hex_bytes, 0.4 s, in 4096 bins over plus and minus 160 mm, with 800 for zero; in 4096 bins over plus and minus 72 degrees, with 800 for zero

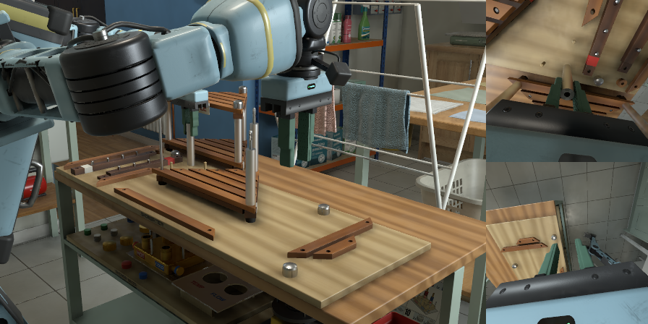R 78 241 828, 0 100 0, -68 0 -74, 31. L -151 392 1598, 0 100 0, -67 0 74, 21. Base. Camera 510, 0 29 96, 100 0 0

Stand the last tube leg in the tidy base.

800800800800800800B6D8437D94048027FE838FFD800800800
